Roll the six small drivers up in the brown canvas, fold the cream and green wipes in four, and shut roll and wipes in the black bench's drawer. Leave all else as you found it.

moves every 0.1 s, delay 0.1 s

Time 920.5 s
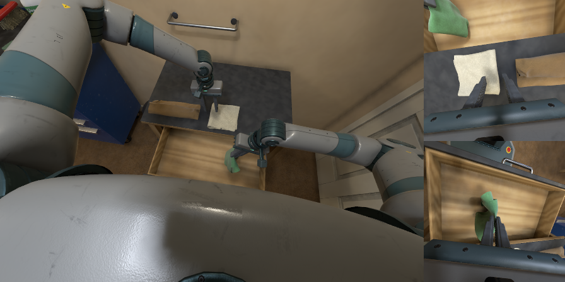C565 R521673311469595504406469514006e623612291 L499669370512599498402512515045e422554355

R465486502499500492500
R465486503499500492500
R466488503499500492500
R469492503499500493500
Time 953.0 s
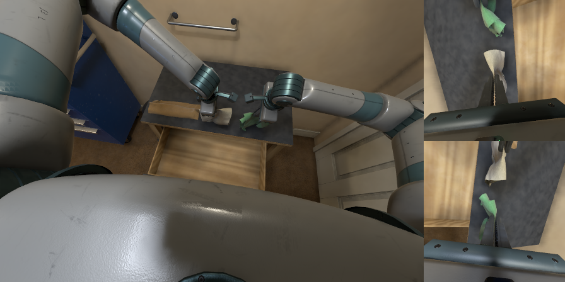C565 R548647348499593537514463592005e630591301 L502649355512593534486536408005e428539355

R495513473509500498500 L496513473509500498500
R495514473509500498500 L496514473509500498500e510540501
R495516472508500499500 L496515472509500498500e508550499
R495518472508500499500 L496516472509500499500e508553498
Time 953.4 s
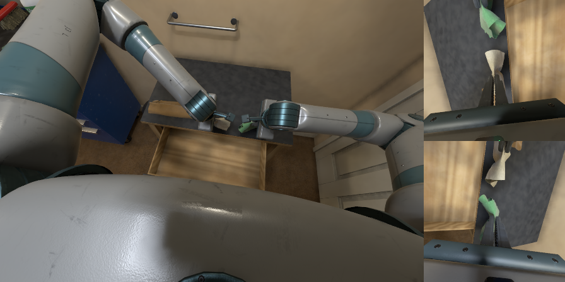C565 R546653338500588548513452587005e629600296 L501655345514588545487547413005e432554356

R495519472508500499500 L495518472509500499500e507557495
R495519472508500498500 L495518472509500499500e506559492
R495520473508500499500 L496519473508500498500
R495521476507500499500 L496519476507499498500
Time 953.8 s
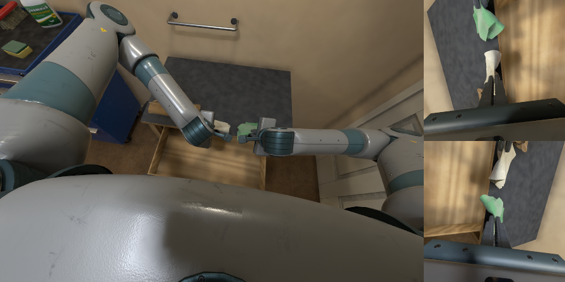C565 R545658330501584555512445583005e628607291 L500660337515584552487554417005e433569355

R496521479506500499500 L497519479506499499500
R496520481506500499500 L497518481506500499500
R497518483505500499500 L498516483505500499500
R498515486504500499500e497511490 L497513486504500499500
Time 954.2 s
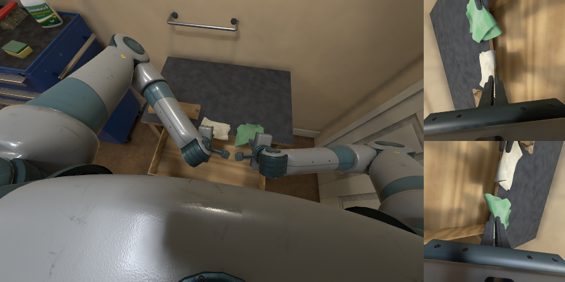C565 R543667322502579562512438578005e626617284 L499667329516579559489561422005e438586350

R498510490 L498509490503500500500
R499506493502500500500 L498507493
R499503496
hold
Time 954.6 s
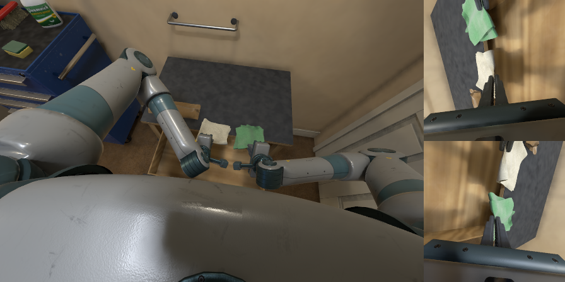C565 R543670320503577564511436576005e625618282 L498670326517577562489564424005e440591349

R499500499500500500500
R499499499
hold
hold
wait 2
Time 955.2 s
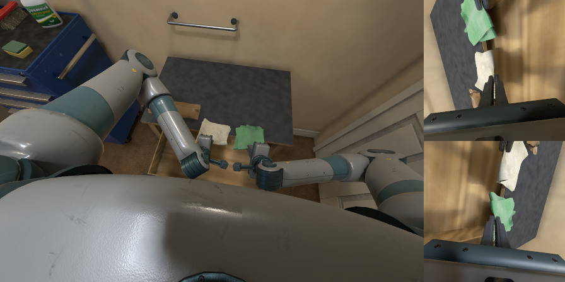C565 R543670319503576564511436576005e625619282 L498671326516577562489564424005e440591349

R500501498 L499501498
R499503496499500500500 L499503497499500500500
R499508494497500500500 L498507494497500500500
R498512491496500501500 L498511491496500500500e489509496
R498516489494500501500 L498516488494500501500e483517492
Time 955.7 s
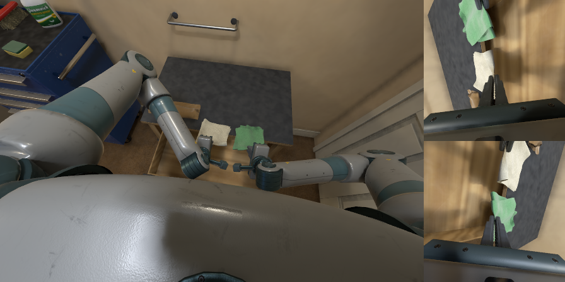C565 R543672318502578563512437577005e625619281 L498673325516578560489562423005e440592348

R497519486493500501500 L497520487493500501500
R497522485492500501500 L497522485493500501500
R497523485492500501500 L498523485493500500500e485516491
R498525486492500501500 L498525486493500501500e481520488
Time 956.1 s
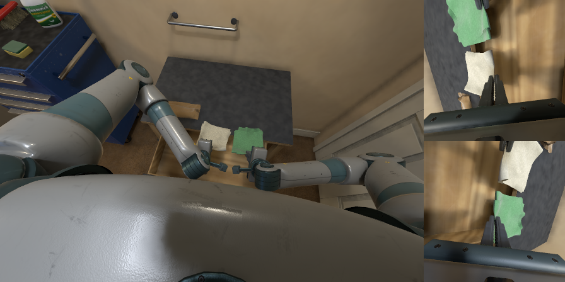C565 R542680313501583556512445582005e625621279 L497681320515583553488555417005e435599345

R498526487493500501500 L498525487493500501500e480519489
R498527487493500501500 L497526487493501501500e480520487
R498527488493500501500 L498526487493501500500e479521485
R498526488494500501500 L498525488494500500500e483518487
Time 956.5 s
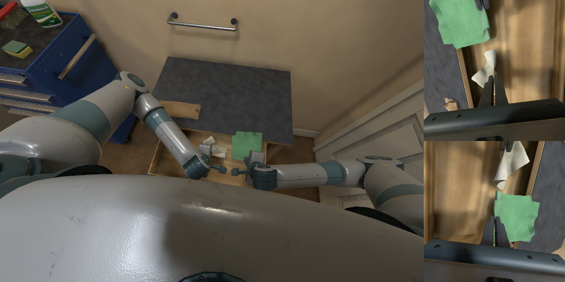C565 R542688310501587549513451586005e625622277 L497688317514587547487549414005e430604342

R498525489494500501500 L498524490494500500500e489513490
R498524490495500501500 L498523491495500501500
R498523491495500501500 L498523491495500501500
R498522491496500501500 L498522490495500501500
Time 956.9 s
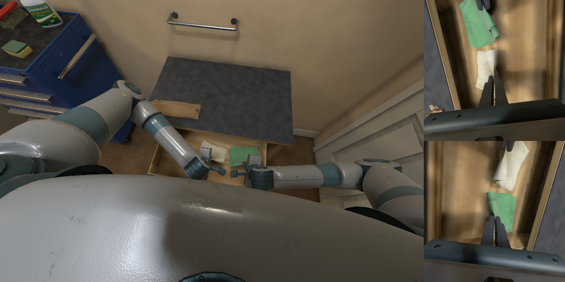C565 R541698306500590543514458590005e625624275 L496698313513590541487542410005e426610337

R498520491496500501500 L498520490496500500500e492511490
R498517490 L498516490497500500500e490514487
R498513489498500501500 L498513489498500500500e489516486
R497511488 L498510488e493513488
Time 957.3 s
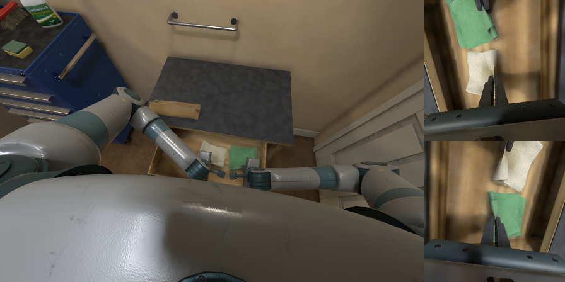C565 R541704303499592540514461591005e624625274 L496704310513592537486539409004e424614334

R497509488499500500500 L498509488499500500500e497510491
R498508490499500500500 L499507490
R498506492 L499506492499500500500
R499503495
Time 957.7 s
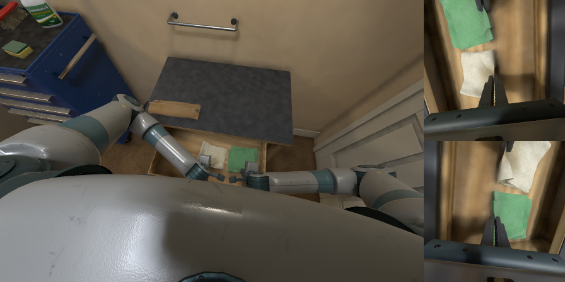C565 R540707300499592538514462591005e623627272 L495707307513592536487537408005e423618331

R499501497 L499502497
R499500498
L499501498
R499500499
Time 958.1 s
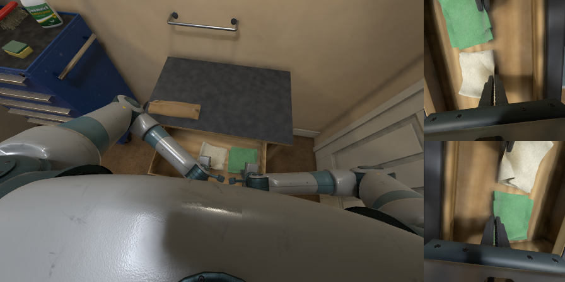C565 R540708299499592538514462592005e623627271 L495708306513593536486537408005e422619330

R500500499
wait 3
R500501501 L500501500
R500502502 L500502500
R500503503 L500504500
